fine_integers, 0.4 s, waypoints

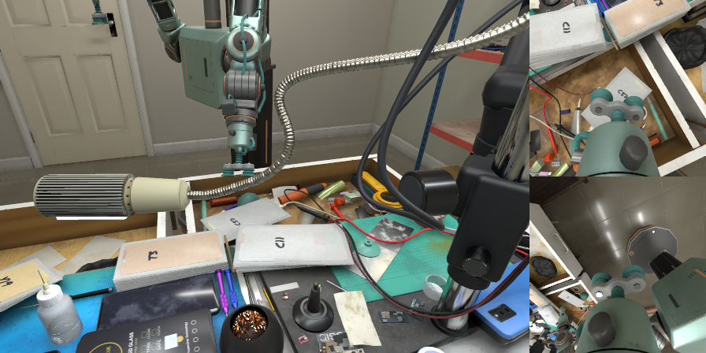R 456 45 424, -1 3 -100, -56 -83 -2, 40. L 430 638 160, 39 38 -84, 41 -89 -21, 40. Camera 769 1103 475, -58 -66 -48, -75 66 0
45638,4496,42353,-29736,9132,270,4000,42982,63752,16043,-26971,-5154,-6772,4000

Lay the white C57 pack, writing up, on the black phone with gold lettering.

45689,4479,42334,-29733,9120,267,4000,43114,63900,19843,-24528,-4645,-9430,4000
